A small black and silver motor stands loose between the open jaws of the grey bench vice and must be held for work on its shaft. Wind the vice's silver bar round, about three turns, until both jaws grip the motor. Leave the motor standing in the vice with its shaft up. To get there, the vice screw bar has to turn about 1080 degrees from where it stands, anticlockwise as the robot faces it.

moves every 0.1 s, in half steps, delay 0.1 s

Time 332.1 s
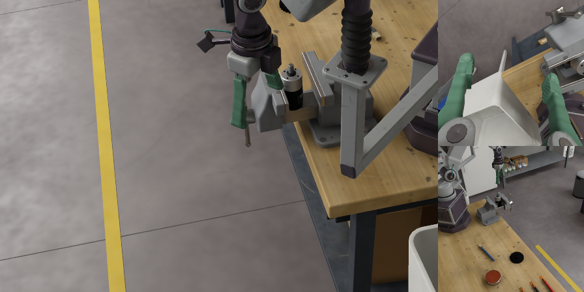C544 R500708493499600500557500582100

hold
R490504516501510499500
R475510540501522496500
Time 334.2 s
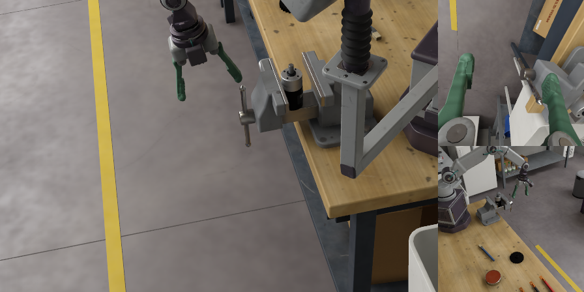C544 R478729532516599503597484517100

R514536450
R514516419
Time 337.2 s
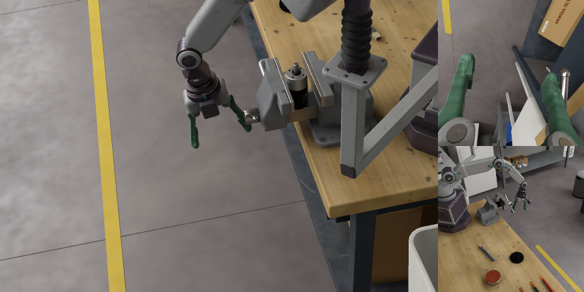C544 R480758533516599503597484516099

R514398508
R521404473
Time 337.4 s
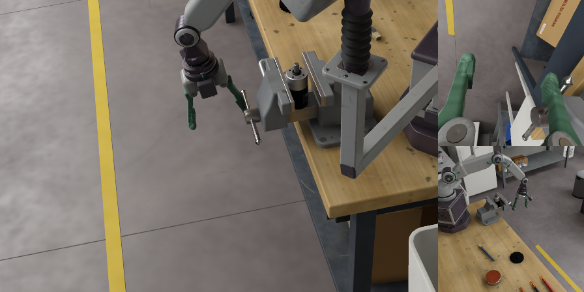C544 R480748536514599503598485516097

R526424439
R528452413
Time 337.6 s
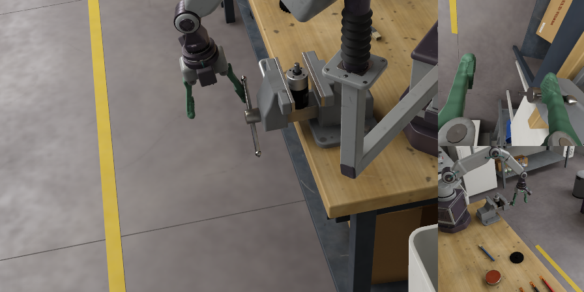C544 R480739532513599503598486517097

R525492405
R521528401
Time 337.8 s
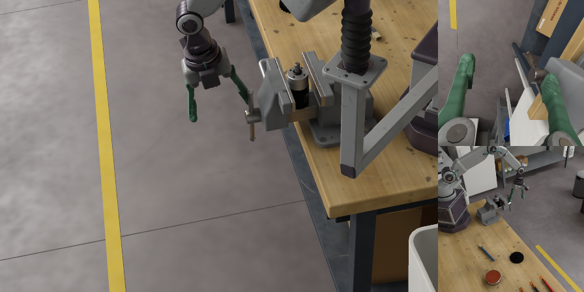C544 R482736523514599504597486518099

R517566422
R512592450
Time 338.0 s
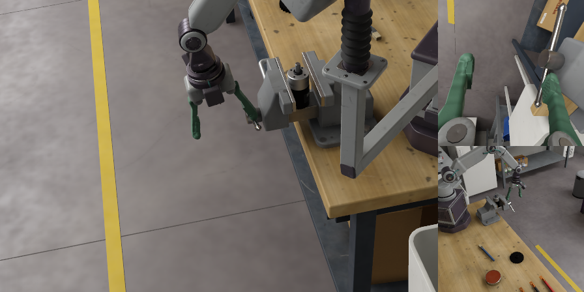C544 R484740514515599504597484519100

R505604491
R502604527
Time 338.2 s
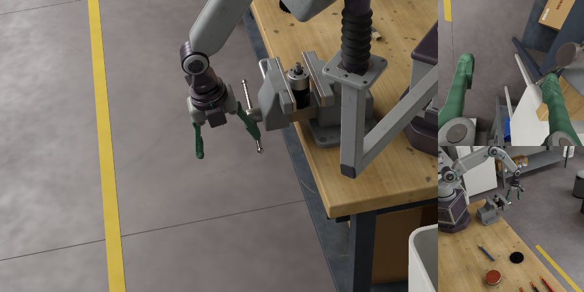C544 R485750511516599503597483518100

R494582564
R489550587
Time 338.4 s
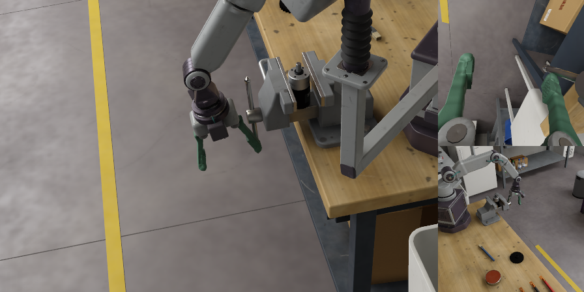C544 R484760515517598503597483518100

R486508595
R489470595
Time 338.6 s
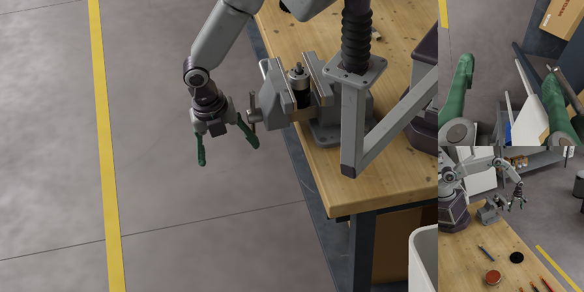C544 R483764524517599503597483517100

R496436576
R504410551
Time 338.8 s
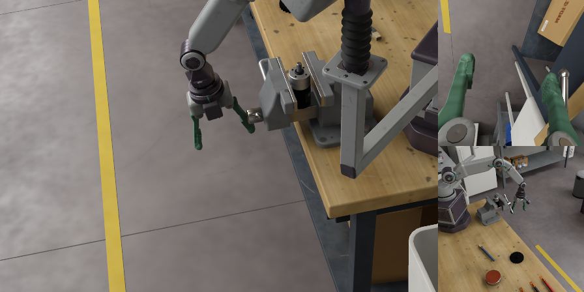C544 R481759533516599503597484516099

R514400514
R521402478
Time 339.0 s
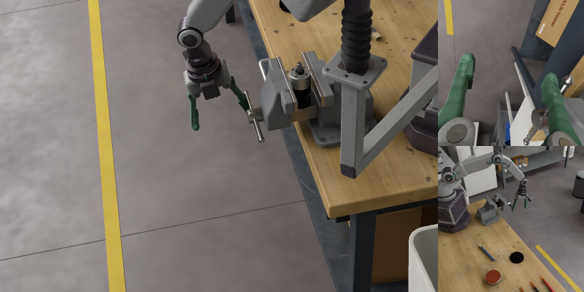C544 R481749536515599503598485516098

R524418451
R526442436
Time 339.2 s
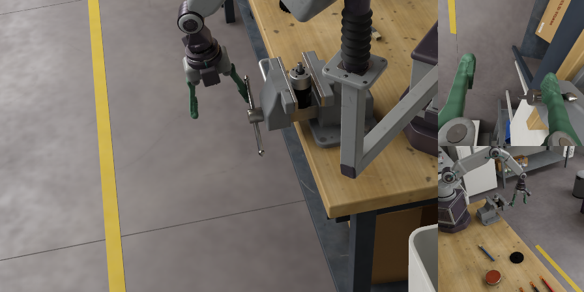C544 R482740533513599503598486516097

R524470434
R511490436
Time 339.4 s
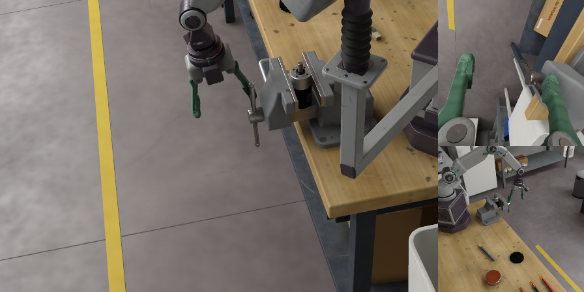C544 R484736527515599503597485518100

R503502448
R501508459
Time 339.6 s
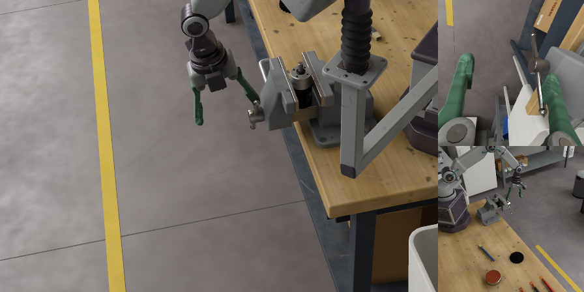C544 R485736521516599503597484518100

R501510467
R502512472
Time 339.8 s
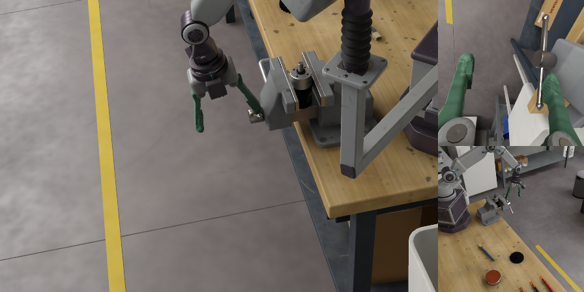C544 R485737518516599503597484518100

R500510480
R500506489
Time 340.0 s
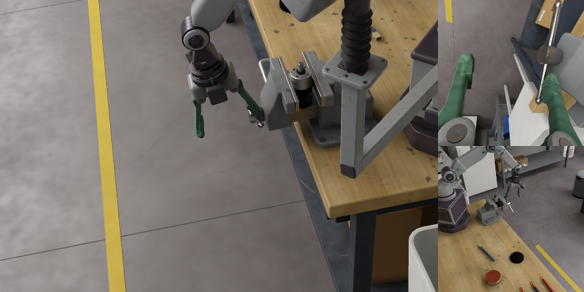C544 R486738515516599503597484518100

hold
hold
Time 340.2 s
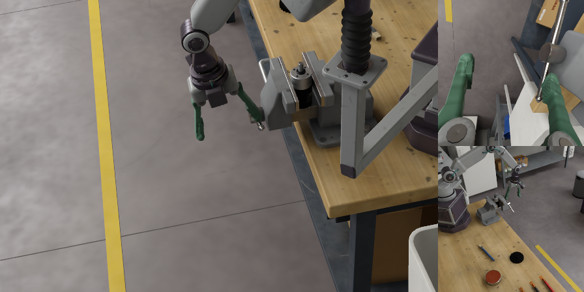C544 R486738514516599503597484518100

hold
hold
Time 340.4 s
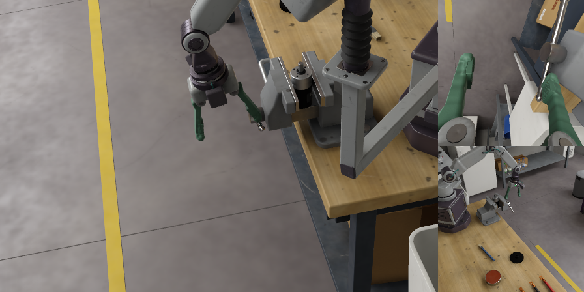C544 R486738514516599503597484518100

R501504496
R503506494
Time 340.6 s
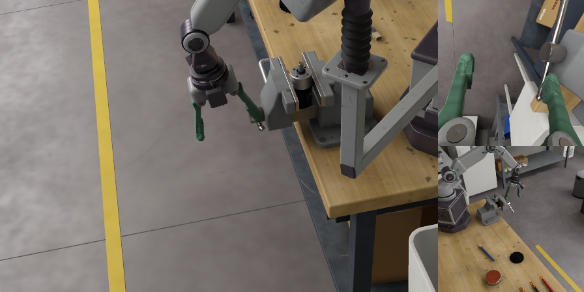C544 R486738514516599503597484517100

R503510491
R503510491
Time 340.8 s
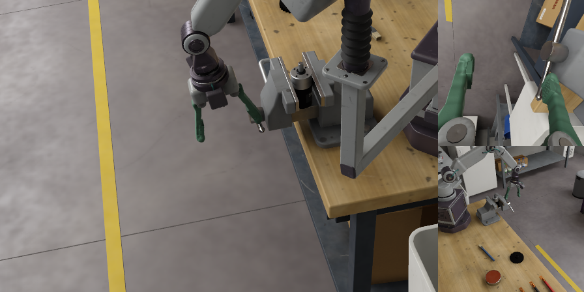C544 R486739514516599503597484518100

R503512491
R503512494
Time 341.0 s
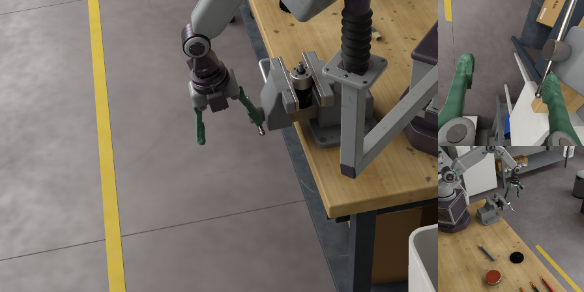C544 R486740513516599503597483518100

R503512494
R504510493
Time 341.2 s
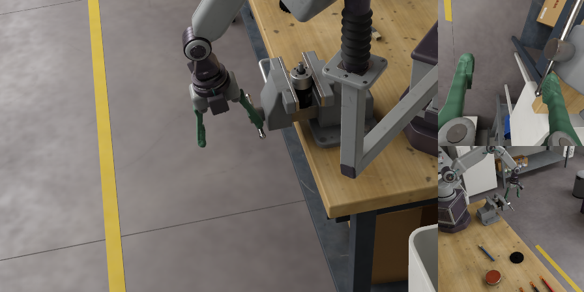C544 R486741512516599503597484518100

R504512493
R503512494
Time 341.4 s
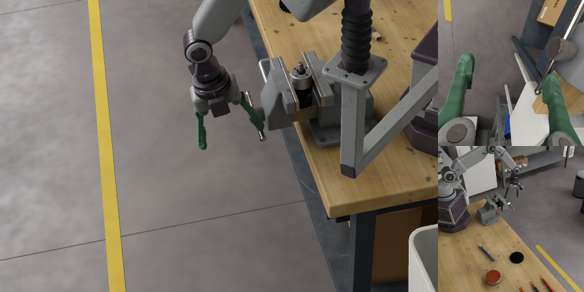C544 R486742511516599503597483517100

R501512496
R503512494
